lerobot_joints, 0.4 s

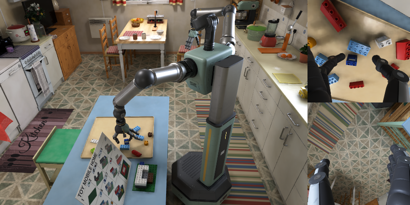R joints -29 138 29 95 -75 40 35, 527 -390 396, 0 0 -100, 0 100 0, 126, tips 0 -75 145, 23 74 147, 0 74 147, -23 74 147. L joints 35 115 -82 109 -42 7 -27, 208 637 80, 1 -2 -100, 43 90 -1, 58, tips 0 39 145, 23 -101 131, 0 -37 146, -23 -103 129. Torso joints 785. Base. Camera -769 1164 1112, 64 -52 -56, -65 -76 -3
{"right_j1.pos": -28.6, "right_j2.pos": 138.2, "right_j3.pos": 28.7, "right_j4.pos": 94.7, "right_j5.pos": -74.7, "right_j6.pos": 40.1, "right_j7.pos": 34.6, "right_grip.pos": 100, "right_thumb_x.pos": 0.0, "right_thumb_y.pos": -75.3, "right_thumb_z.pos": 145.1, "right_index_x.pos": 23.0, "right_index_y.pos": 73.6, "right_index_z.pos": 146.7, "right_middle_x.pos": 0.0, "right_middle_y.pos": 73.6, "right_middle_z.pos": 146.7, "right_ring_x.pos": -23.0, "right_ring_y.pos": 73.6, "right_ring_z.pos": 146.7, "left_j1.pos": 35.0, "left_j2.pos": 114.6, "left_j3.pos": -81.9, "left_j4.pos": 108.6, "left_j5.pos": -41.7, "left_j6.pos": 7.0, "left_j7.pos": -27.0, "left_grip.pos": 46, "left_thumb_x.pos": 0.0, "left_thumb_y.pos": 38.9, "left_thumb_z.pos": 145.1, "left_index_x.pos": 23.0, "left_index_y.pos": -100.6, "left_index_z.pos": 131.0, "left_middle_x.pos": 0.0, "left_middle_y.pos": -37.3, "left_middle_z.pos": 146.4, "left_ring_x.pos": -23.0, "left_ring_y.pos": -102.6, "left_ring_z.pos": 129.0, "t1.pos": 784.7, "forward.pos": 0.0, "left.pos": 0.0, "turn_left.pos": 0.0}

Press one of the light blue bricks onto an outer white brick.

{"right_j1.pos": -28.7, "right_j2.pos": 138.3, "right_j3.pos": 28.7, "right_j4.pos": 94.6, "right_j5.pos": -74.7, "right_j6.pos": 40.1, "right_j7.pos": 34.6, "right_grip.pos": 100, "right_thumb_x.pos": 0.0, "right_thumb_y.pos": -75.3, "right_thumb_z.pos": 145.1, "right_index_x.pos": 23.0, "right_index_y.pos": 73.6, "right_index_z.pos": 146.8, "right_middle_x.pos": 0.0, "right_middle_y.pos": 73.6, "right_middle_z.pos": 146.8, "right_ring_x.pos": -23.0, "right_ring_y.pos": 73.6, "right_ring_z.pos": 146.8, "left_j1.pos": 34.5, "left_j2.pos": 112.8, "left_j3.pos": -83.2, "left_j4.pos": 107.9, "left_j5.pos": -40.2, "left_j6.pos": 5.4, "left_j7.pos": -26.3, "left_grip.pos": 47, "left_thumb_x.pos": 0.0, "left_thumb_y.pos": 39.3, "left_thumb_z.pos": 145.1, "left_index_x.pos": 23.0, "left_index_y.pos": -103.6, "left_index_z.pos": 128.0, "left_middle_x.pos": 0.0, "left_middle_y.pos": -37.6, "left_middle_z.pos": 146.4, "left_ring_x.pos": -23.0, "left_ring_y.pos": -102.2, "left_ring_z.pos": 128.8, "t1.pos": 784.7, "forward.pos": 0.0, "left.pos": 0.1, "turn_left.pos": 0.0}
